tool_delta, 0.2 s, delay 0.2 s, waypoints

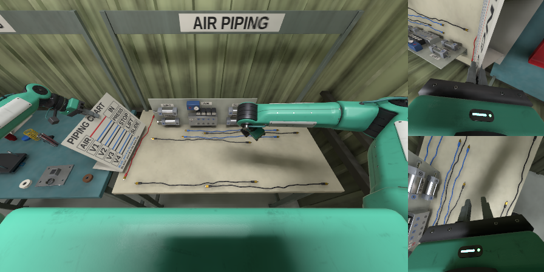R 244 524 399, 43 87 24, 49 -1 -87, 24. L -569 511 513, 48 83 29, -88 47 11, 3. Base. Head 0 53. Camera 777, 0 80 60, 100 0 0

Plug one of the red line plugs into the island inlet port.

R500500500501500499500 L485525512497495491498 B500501500 E504501
